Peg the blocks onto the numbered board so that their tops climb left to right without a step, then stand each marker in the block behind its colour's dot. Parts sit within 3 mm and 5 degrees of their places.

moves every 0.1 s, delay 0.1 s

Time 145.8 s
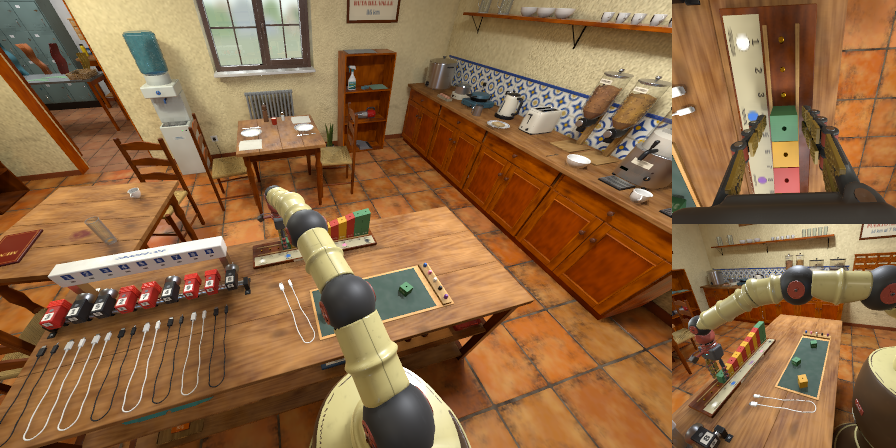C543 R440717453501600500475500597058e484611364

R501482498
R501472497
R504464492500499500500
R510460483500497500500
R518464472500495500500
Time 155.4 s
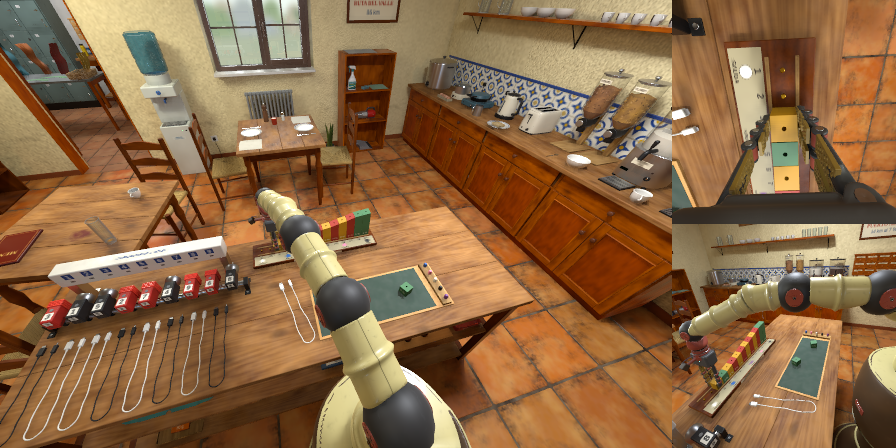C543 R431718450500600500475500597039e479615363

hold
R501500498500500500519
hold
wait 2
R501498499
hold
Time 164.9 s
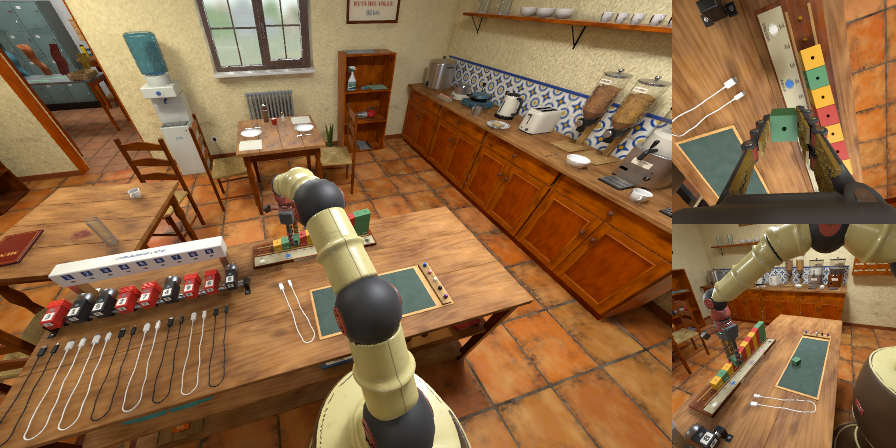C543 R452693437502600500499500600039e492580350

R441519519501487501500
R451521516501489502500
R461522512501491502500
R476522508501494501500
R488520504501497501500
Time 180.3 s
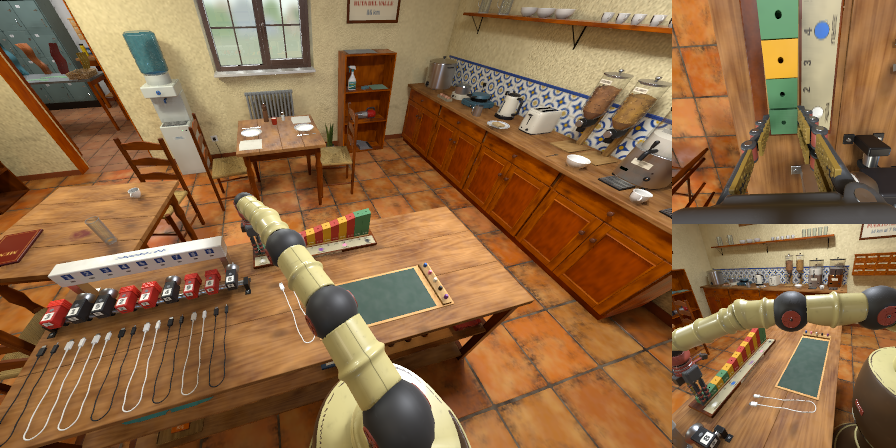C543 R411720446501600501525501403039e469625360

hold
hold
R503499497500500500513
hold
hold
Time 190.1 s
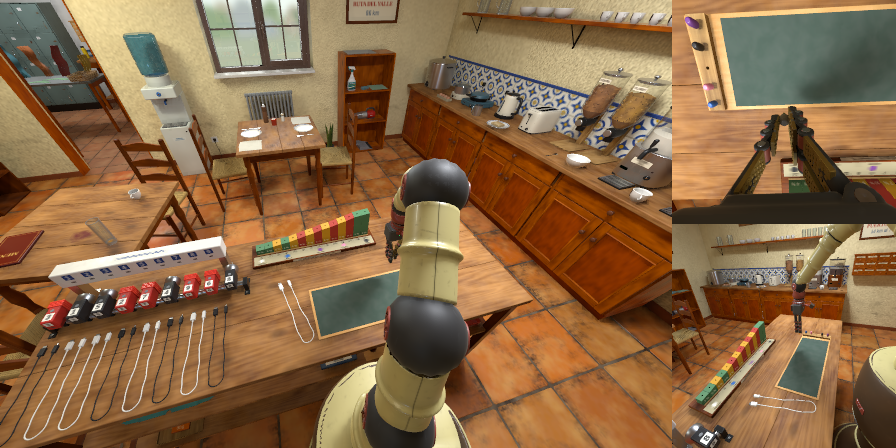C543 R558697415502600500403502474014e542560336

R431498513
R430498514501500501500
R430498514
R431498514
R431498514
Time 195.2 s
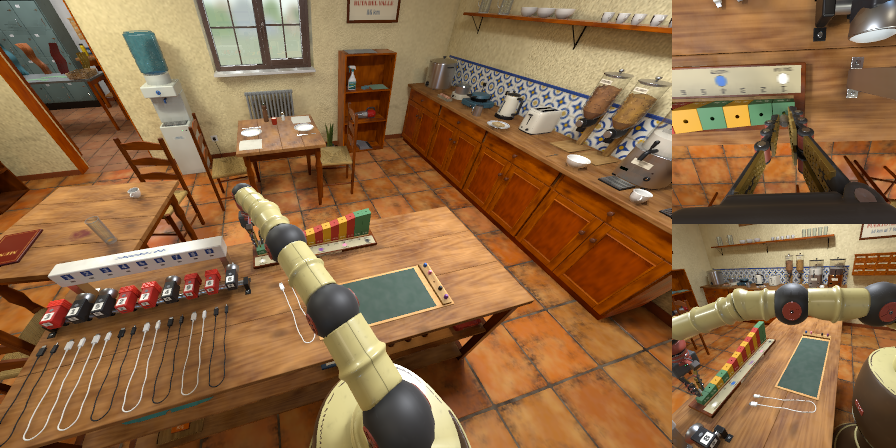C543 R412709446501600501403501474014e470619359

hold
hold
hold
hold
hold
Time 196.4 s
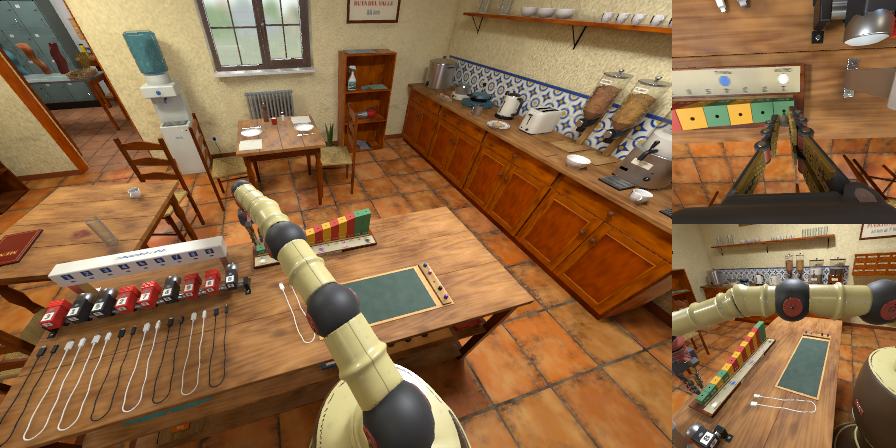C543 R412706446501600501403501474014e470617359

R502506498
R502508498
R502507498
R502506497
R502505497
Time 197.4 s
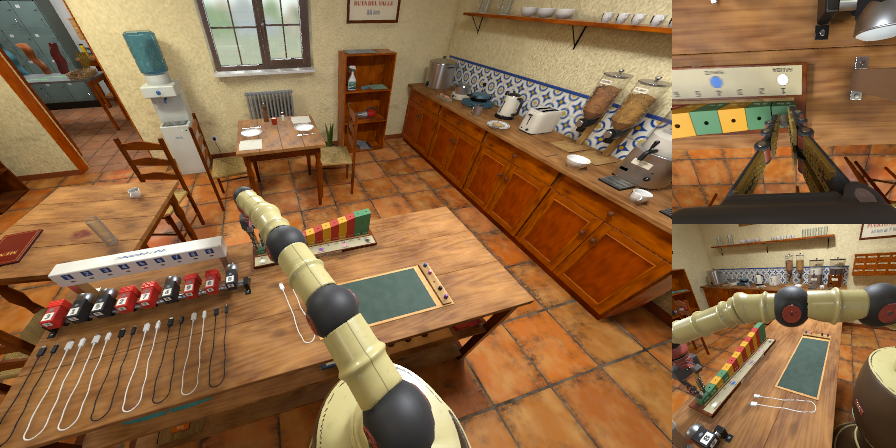C543 R412713446501600501403501474014e470622360

hold
R502501498500500500514
hold
hold
hold
hold
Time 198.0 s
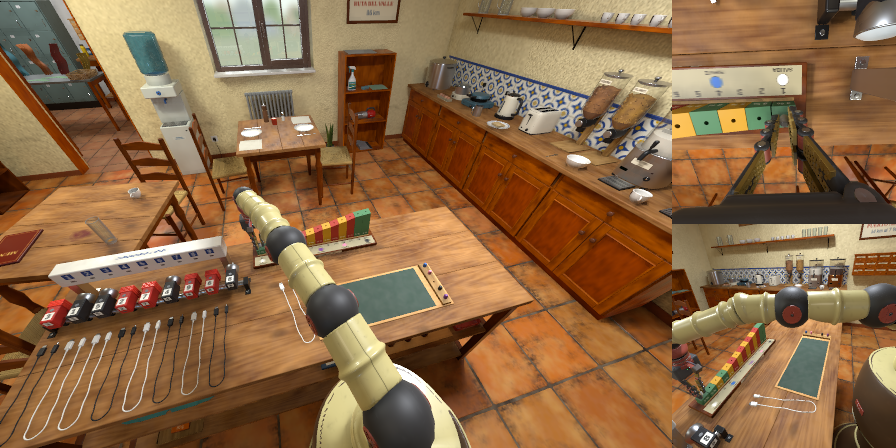C543 R412713447501600501403501474014e469622360

hold
hold
hold
R503496497
R503493498
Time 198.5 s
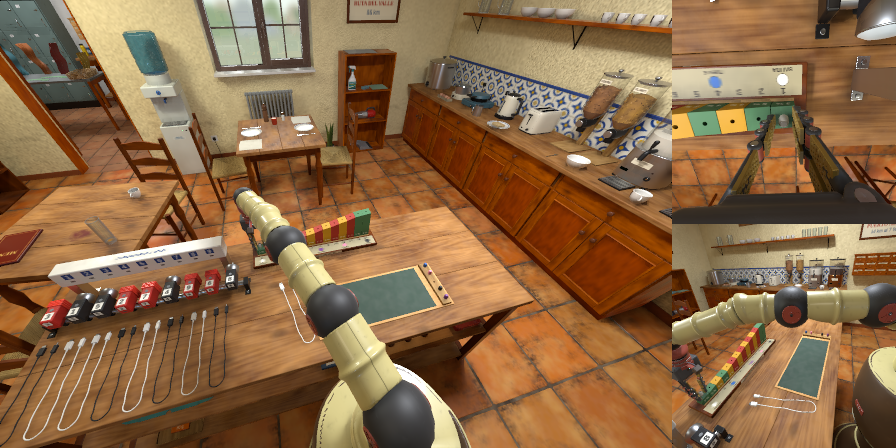C543 R412714446501600501403501474028e470622360

R502487498
R502481498
R504476497
R508474497
R518473497
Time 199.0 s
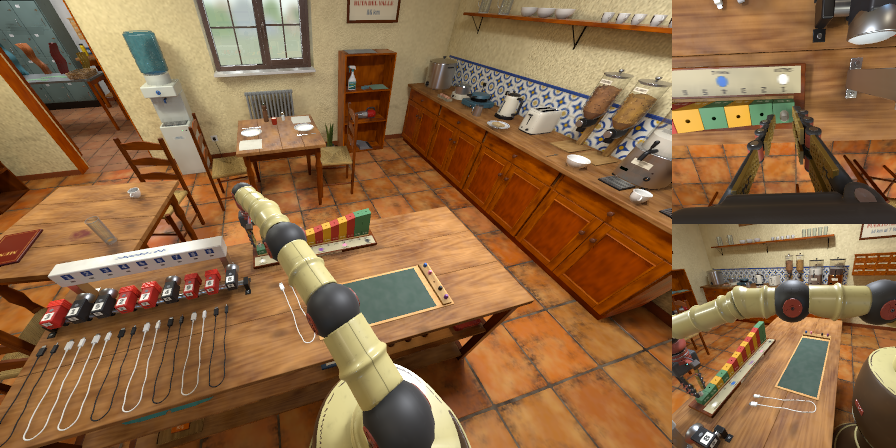C543 R413707446501600501403501474028e470617359

R534474495
R550474493
R564474492
R571477491
R573483491
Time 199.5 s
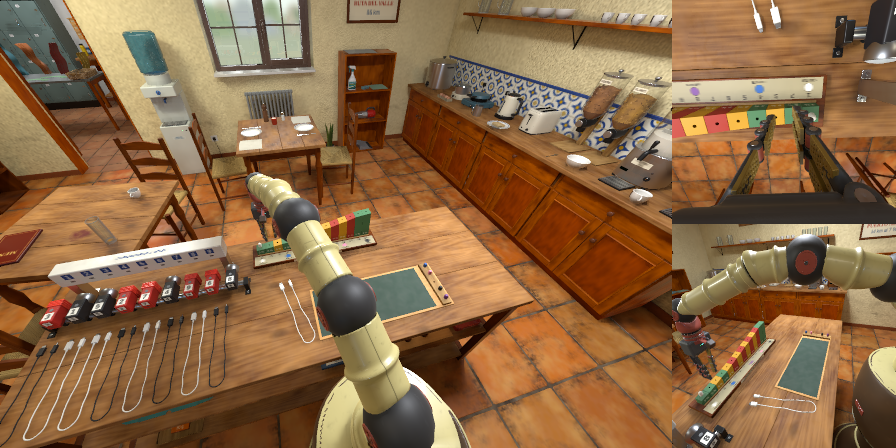C543 R433694443500600502403501474028e483592355

R573488491
R573493492
R572496491
R572498491
R573498491
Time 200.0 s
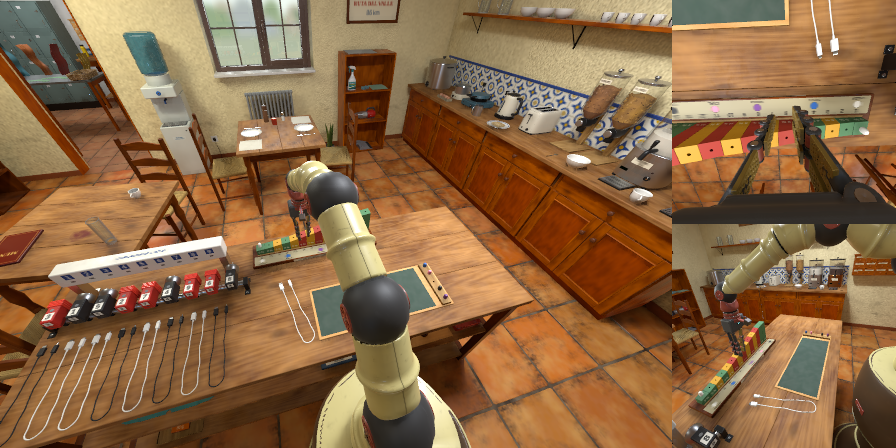C543 R471689439500600502403500474028e502573349

R573499491
R572499491
R572500491
R572501491
R572506490
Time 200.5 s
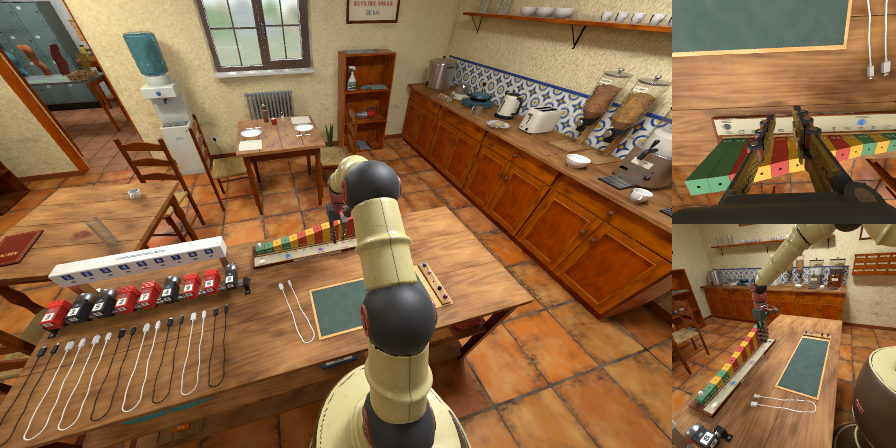C543 R509689435500600501403500474028e521565345

R572510491
R572514491
R572516491
R572519490
R572519491
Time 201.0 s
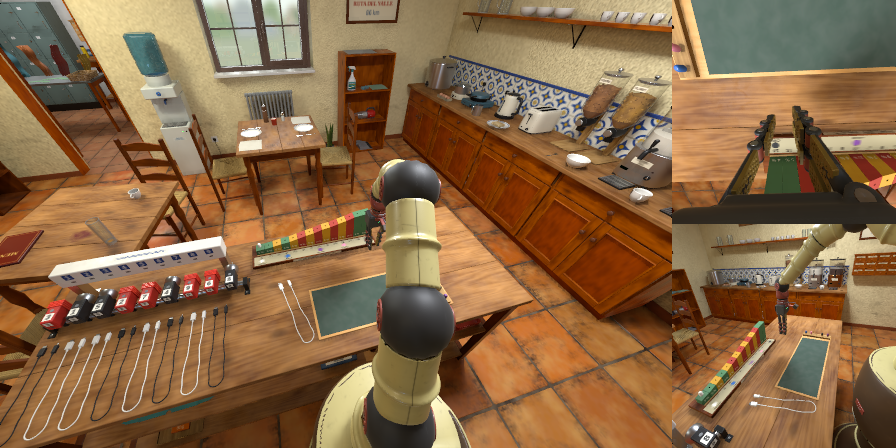C543 R547696430500600501403500474028e538565344

R573519491500500499500
R572518491
R571518491
R566516492500500499500
R557513493
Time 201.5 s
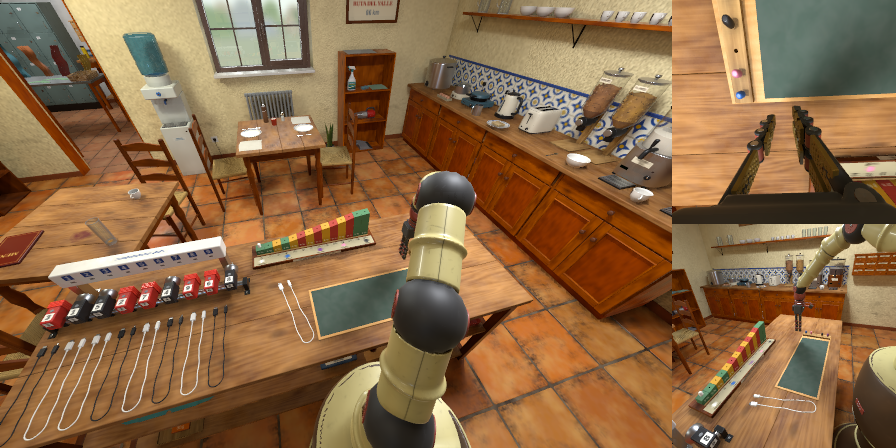C543 R585707425500600500403500474028e557573347

R543509495
R526505497
R513502498
hold
R501498499
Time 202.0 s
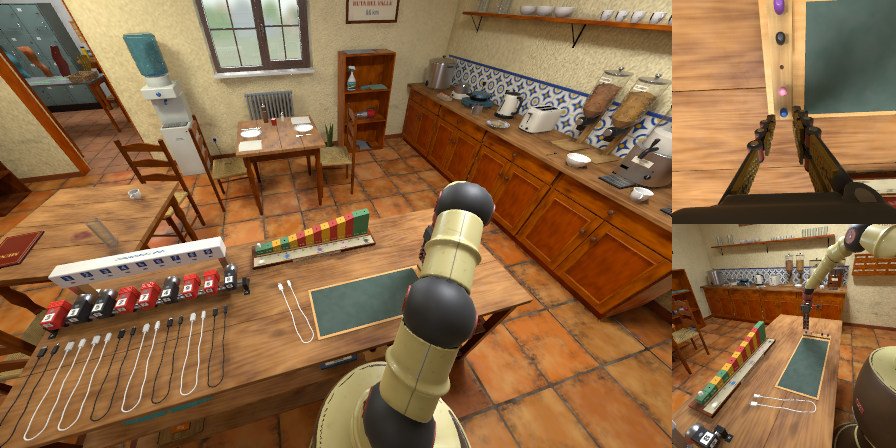C543 R605712423500600500403500474028e568579347

hold
hold
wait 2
R498498500
R497498500
hold
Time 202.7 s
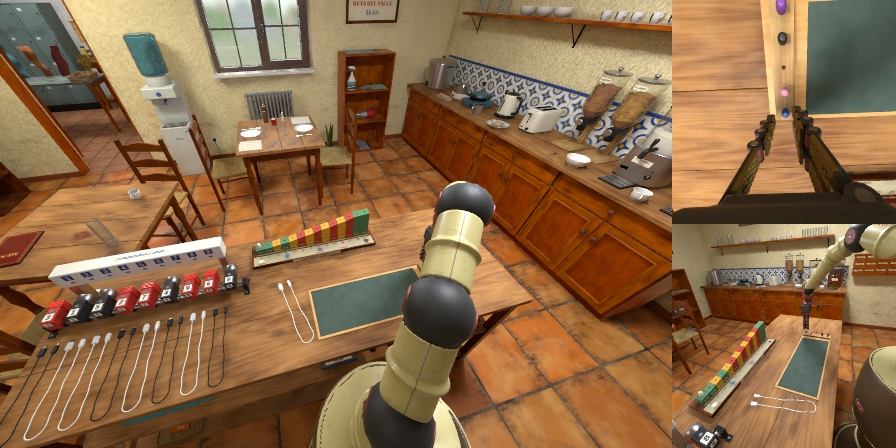C543 R605712423500600500403500474028e568579348

hold
hold
R500503498
R500508498
R499513499
R499515499
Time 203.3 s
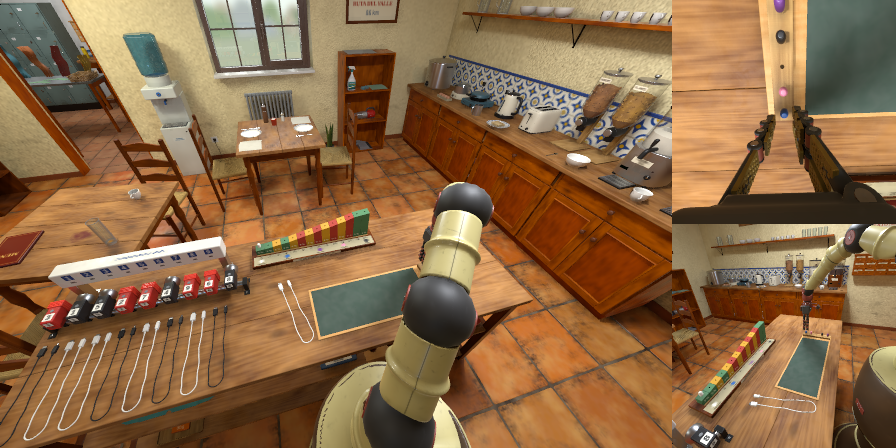C543 R605714423500600500403500474028e568581348

R499515498
R500511498
R500506499
R500503499
R500501499
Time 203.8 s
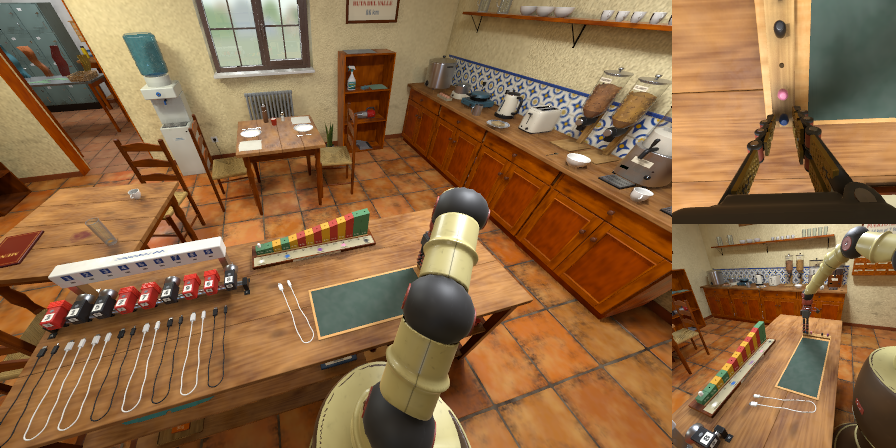C543 R605722423500600500403500474028e569585350

hold
hold
hold
R500497498500500500472
hold
R500498499
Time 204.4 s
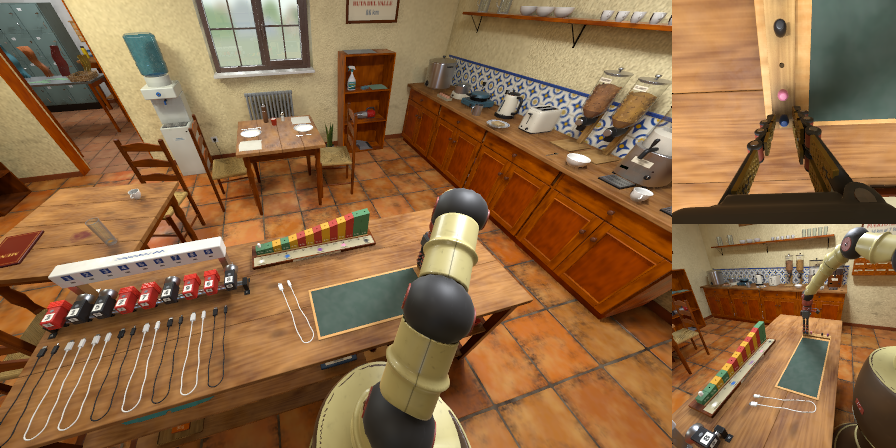C543 R605722423500600500403500474028e569585351

hold
hold
hold
hold
hold
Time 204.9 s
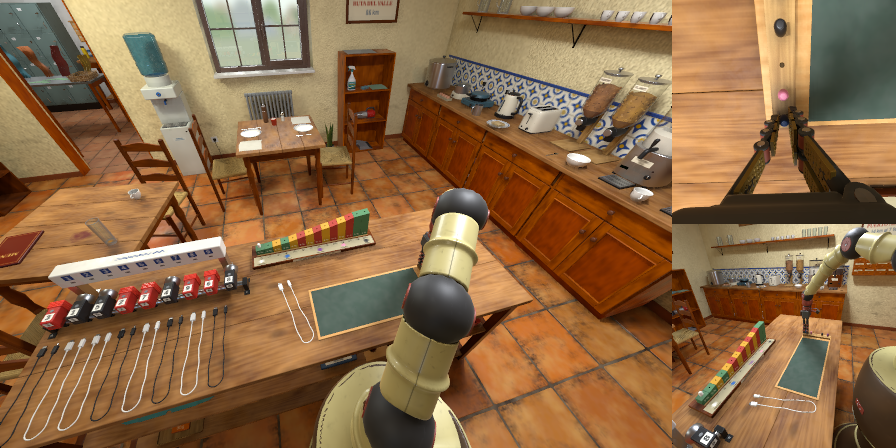C543 R605722423500600500403500474014e569585351

Re501500504
hold
hold
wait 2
R499495499
R499492499
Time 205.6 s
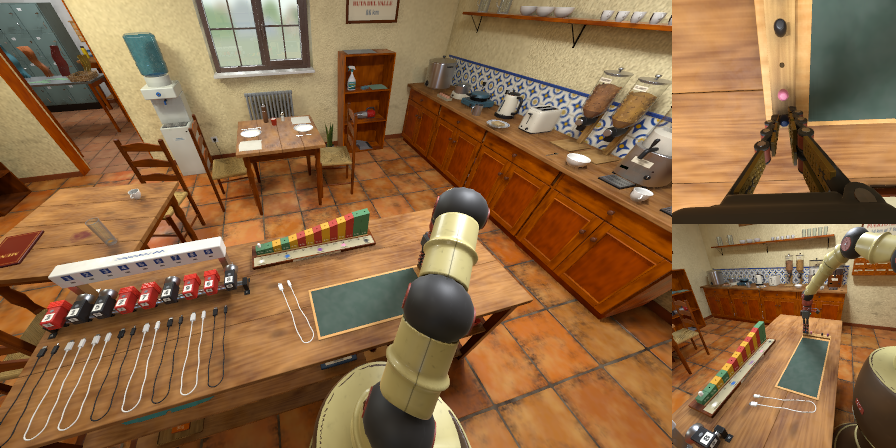C543 R605722423500600500403500474014e569585351

R500486499
R500481498
R498477499
R493477499
R480476502
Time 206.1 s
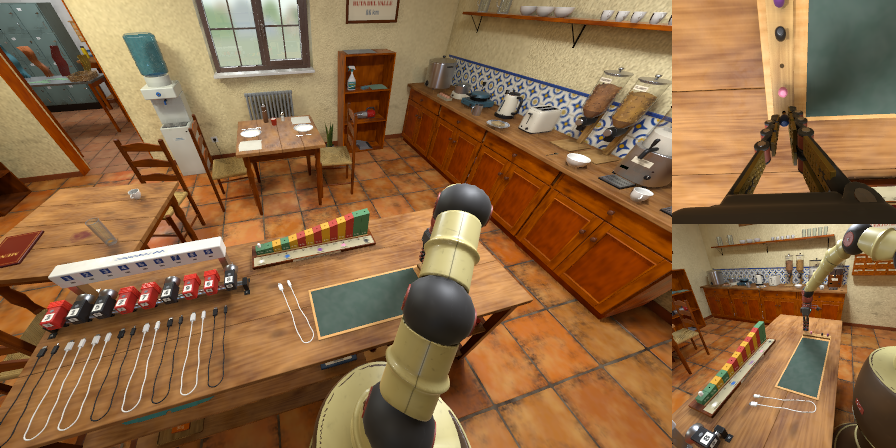C543 R604715423501600500403501474014e568581349

R465477505
R450477508
R439478509
R434479511
R433482511
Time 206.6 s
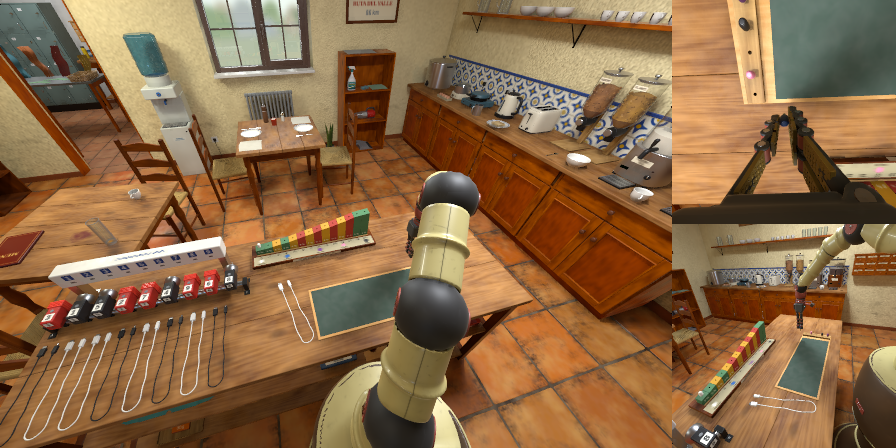C543 R584704427501600500403501474014e556572347

R433486511
R433490511
R433495510
R432497510
R432499511
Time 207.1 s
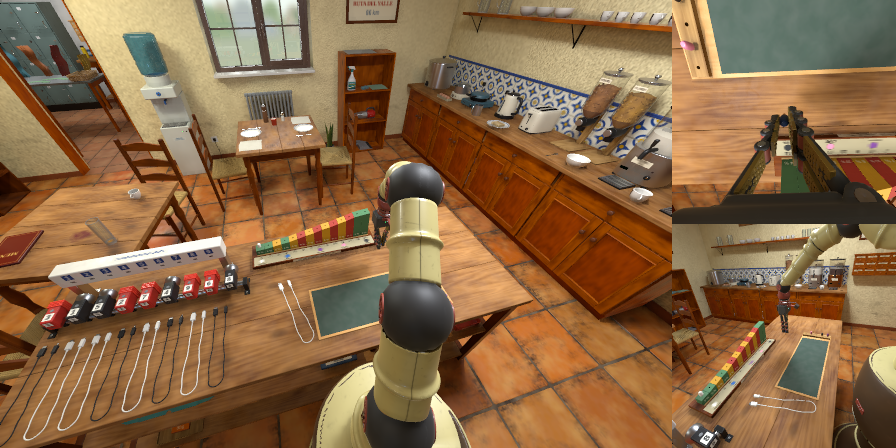C543 R548698434501600500403501474014e538568348

R432498511
R433499511
R433498511
R432498511
R432498511
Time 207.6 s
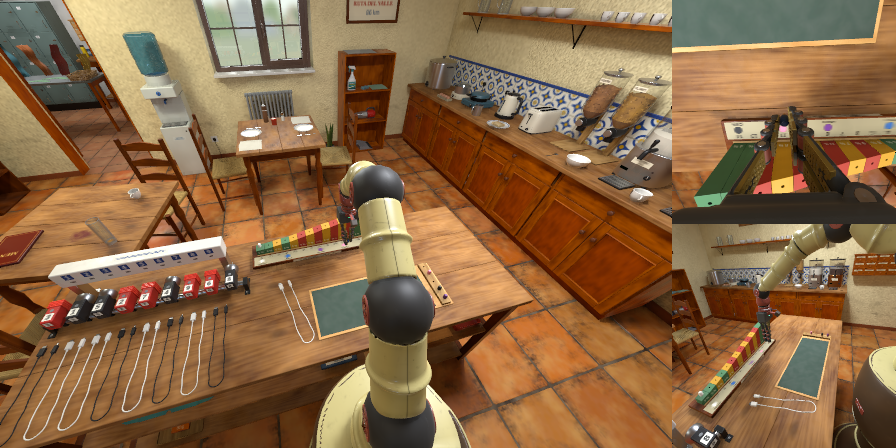C543 R512698440501600500403501474014e521572352

R432498510
R433498511
R433498511
R433499511
R434500510
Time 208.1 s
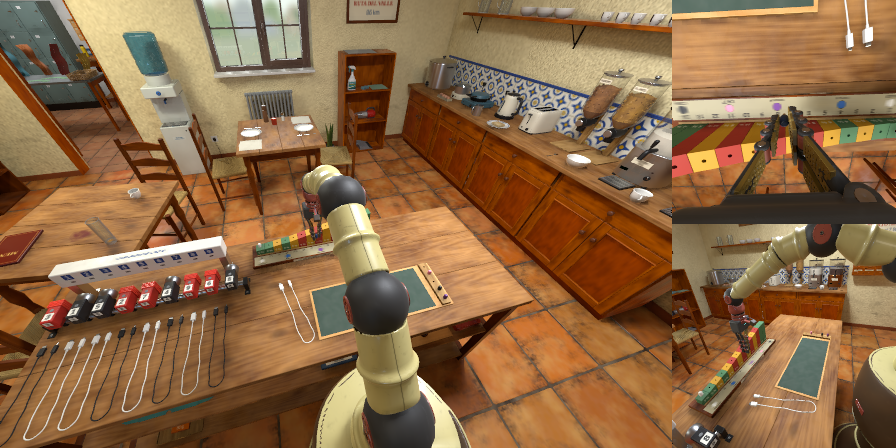C543 R476698447501600500403501474014e504582357

R437501510
R445502508
R456504506
R472503504501501501500
R486501501
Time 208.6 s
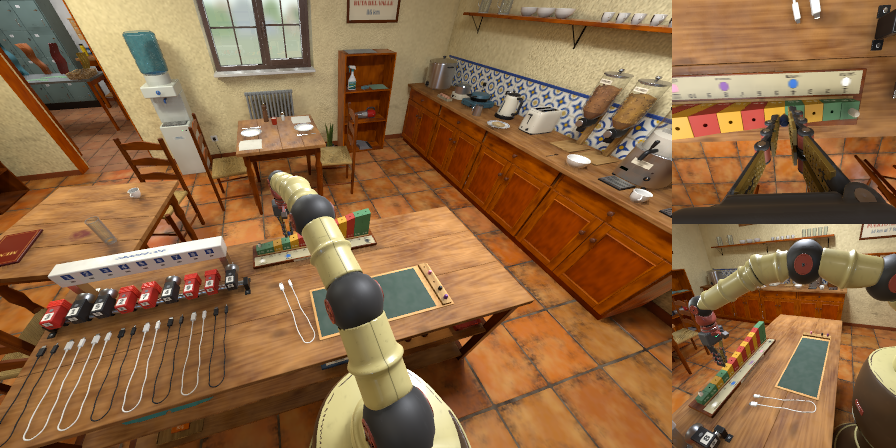C543 R446699452501600500403501474014e488598361

R496499500
hold
hold
hold
hold
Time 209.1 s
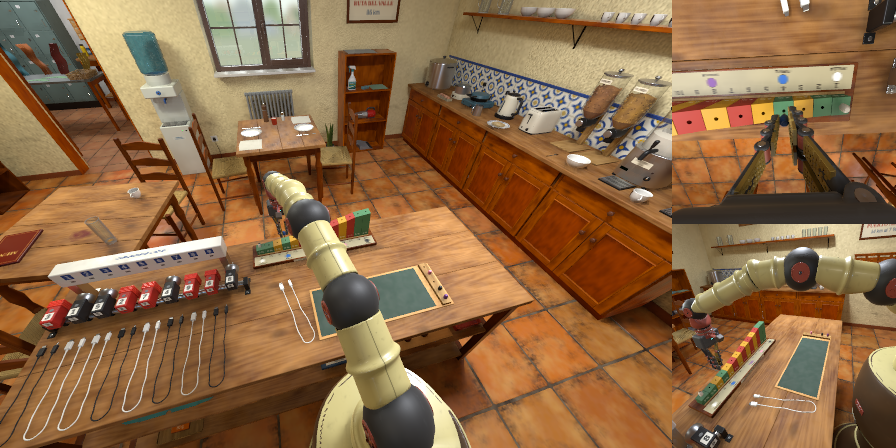C543 R441700453500600501403500475014e486601362

hold
hold
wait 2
R502502498
R502506498
R502509498
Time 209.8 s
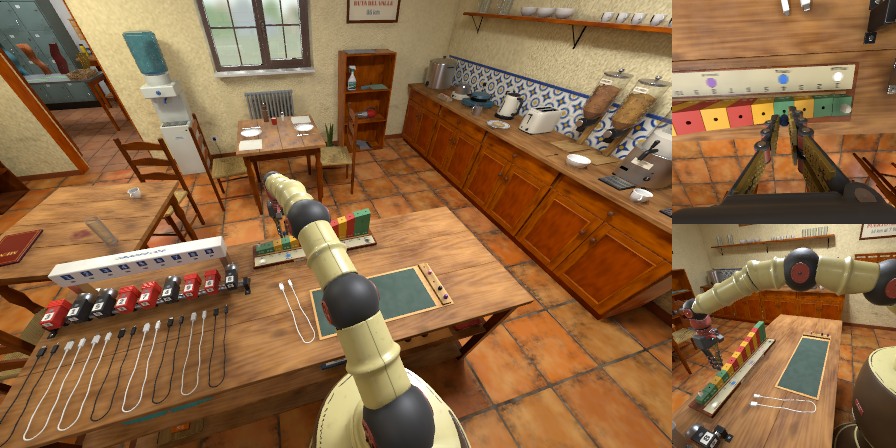C543 R442701453500600500403501475014e486601362

R501508498
R501506498
R500504498
R501505498
R501508498
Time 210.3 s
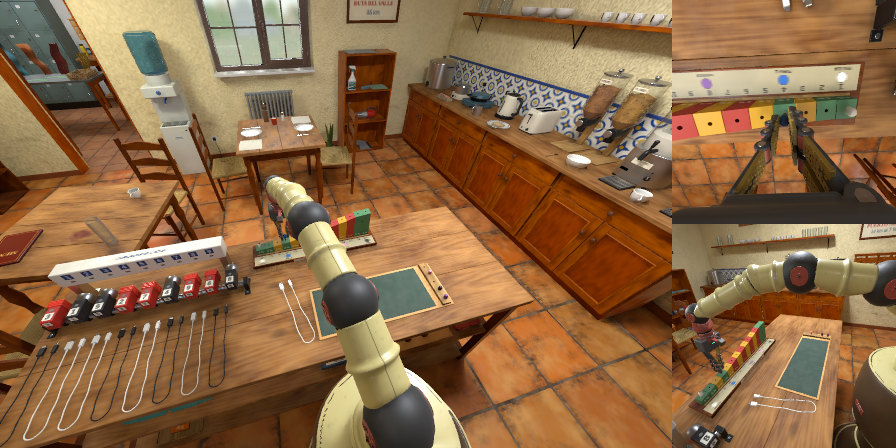C543 R442706453500600501403500475014e486603362

R501506499
R501503499
hold
hold
R501499499500500500514
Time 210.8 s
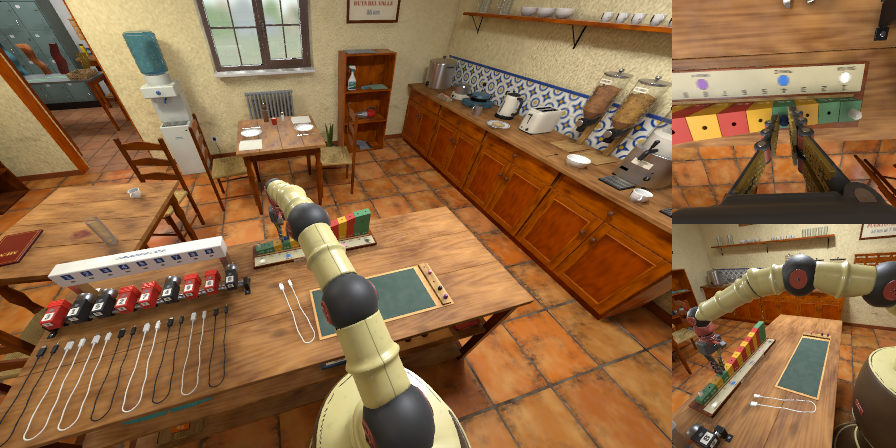C543 R442708453500600501403500475014e486605363

hold
hold
hold
hold
hold
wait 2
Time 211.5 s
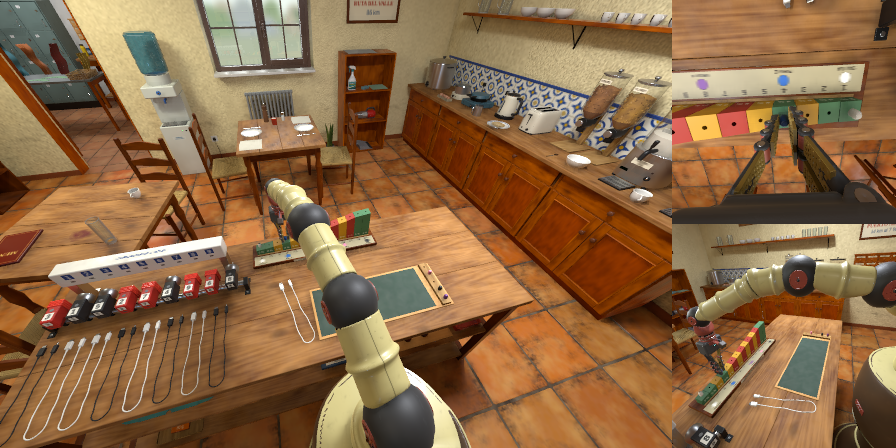C543 R442709453500600500403500475016e486605363

hold
hold
R500496498
R500494498
R500490498
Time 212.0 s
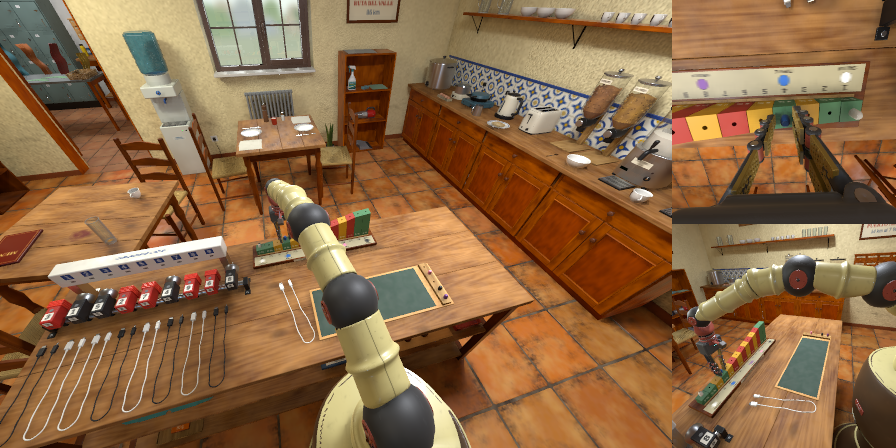C543 R442709453500600500403500475028e486605363

R501485498
R502480498
R505479497
R514480493
R529480487
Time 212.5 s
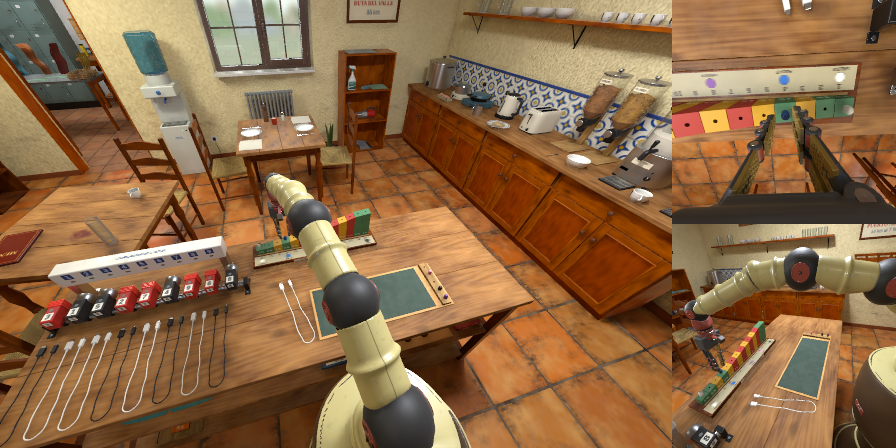C543 R443701453500600501403500475028e487600361

R545479481
R557481476
R564485474
R565489473
R565494473
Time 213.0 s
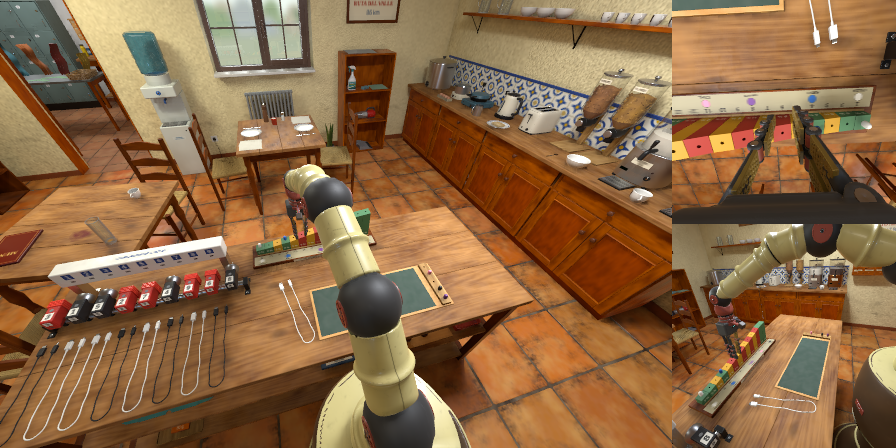C543 R467692443500600501403500475028e500578353

R566497473
R566498473
R566498473
R566498473
R566499473
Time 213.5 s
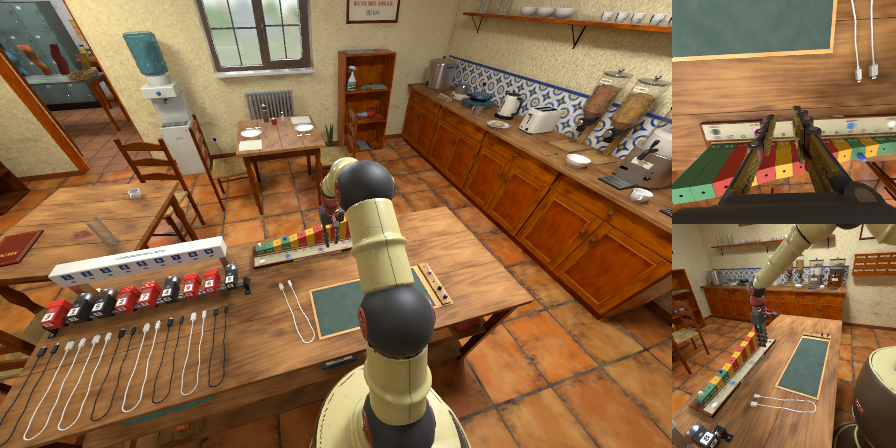C543 R501691429499600501403500475028e517563342

R566499473
R566500473
R566502473
R566507473
R566510473
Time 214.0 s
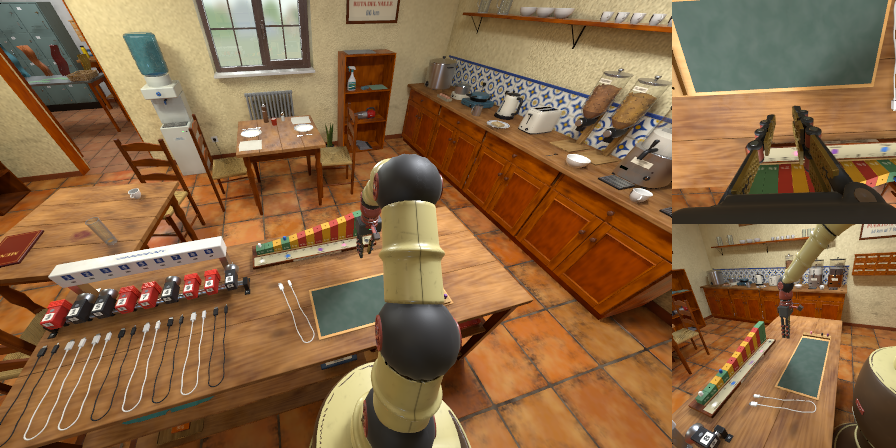C543 R536692415499600501403499475028e533556333

R566513473
R566516473
R566516473500499498500
R566516473
R566516473
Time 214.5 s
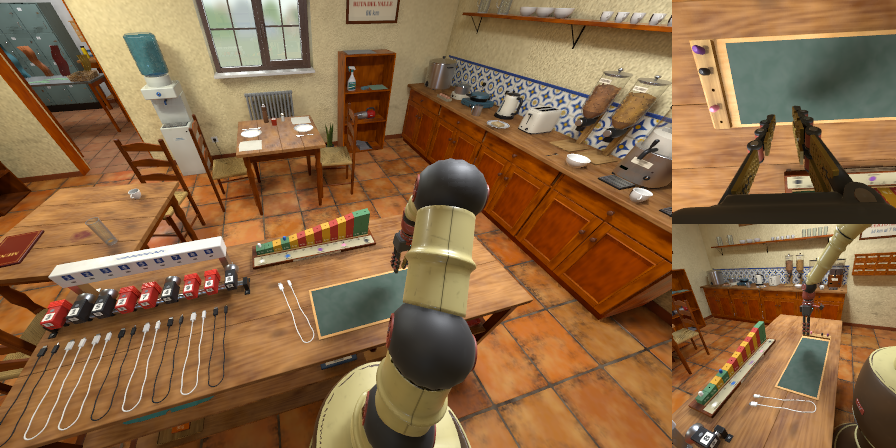C543 R571700401499600501403500475028e549557330

R566517473
R565516473
R560514476
R551512480
R538508485
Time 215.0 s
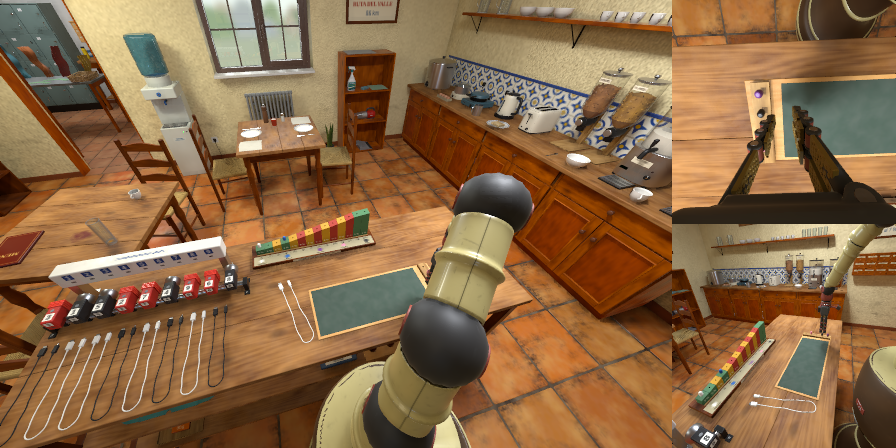C543 R604709387500600500403500474028e566562327

R523504490
R511501495
hold
R501499499
hold
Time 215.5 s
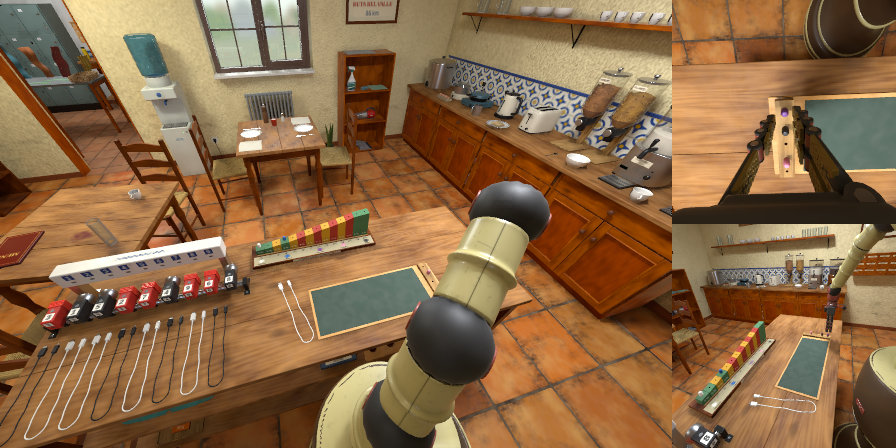C543 R616712383501600500403501474028e572565327

hold
R500503499
R499509499
R499514499
R500514500500500500500
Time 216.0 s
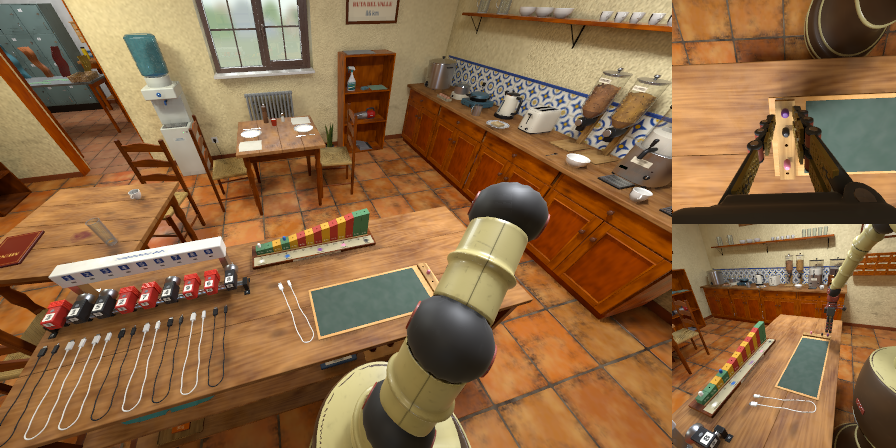C543 R616714383501600500403501474028e573566328

R500513499
R500512499
R500507499
R500503499
hold
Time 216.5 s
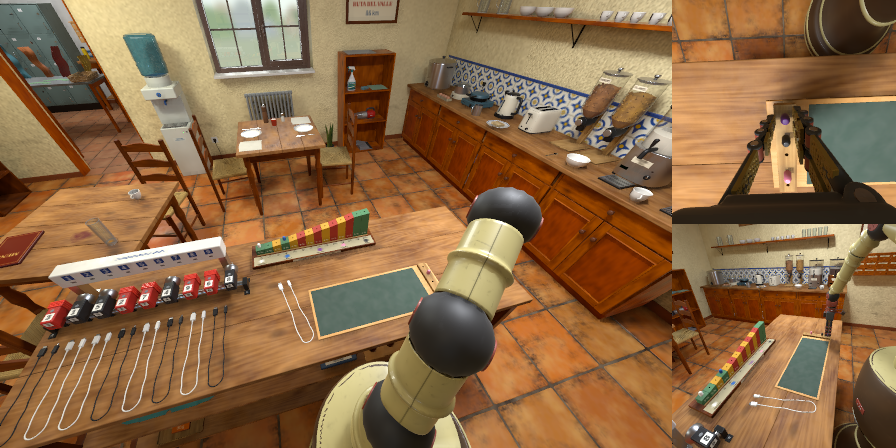C543 R616721383501600500403500474028e575571331

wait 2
R500499498
hold
R499499498
R499499498
hold
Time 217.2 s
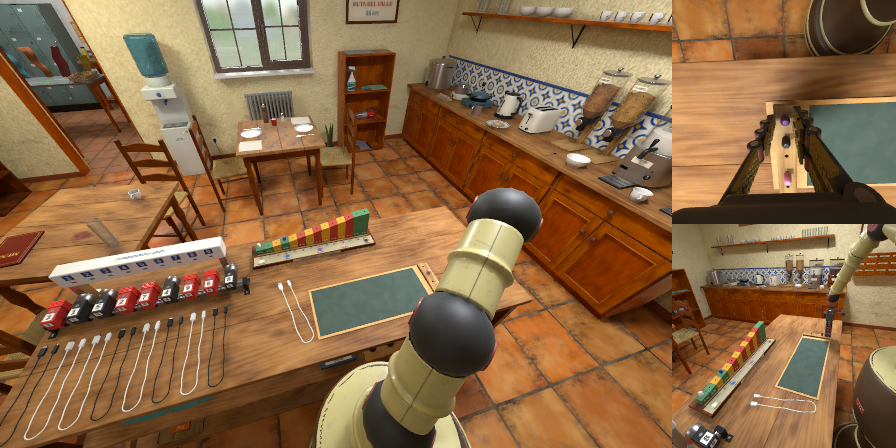C543 R616722383501600500403501474028e575571331

hold
R499498498500500500472
hold
R500498499
hold
hold
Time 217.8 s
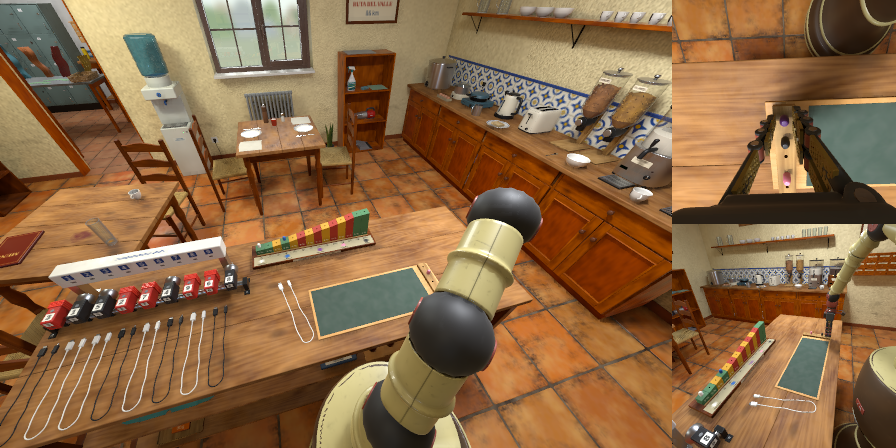C543 R616722383501600500403501474024e575571331

hold
hold
hold
hold
hold
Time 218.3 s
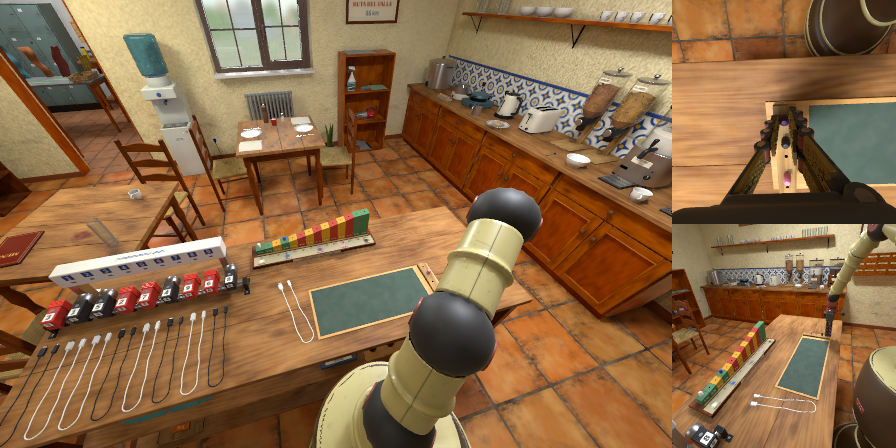C543 R616722383501600500403501474014e575571331

hold
hold
R499498499
hold
hold
R500498499
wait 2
R500495499
R500490499
R500482499
R499475499
